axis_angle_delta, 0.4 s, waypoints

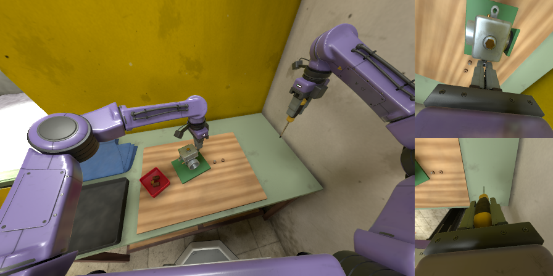R 528 -360 328, 0 0 -100, 31 -95 0, 30. L 536 8 150, 0 0 -100, 88 48 0, 8. Base. Camera 129 -5 641, 67 -4 -74, -7 -100 0

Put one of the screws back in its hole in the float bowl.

right position: 0.0 0.0 0.0; rotation: 0.38 -0.31 0.87 0.4; gripper: 0.0
left position: 0.0 0.0 -1.0; rotation: 0.29 -0.32 -0.90 0.5; gripper: 0.0
base: 0.0 0.0 0.0
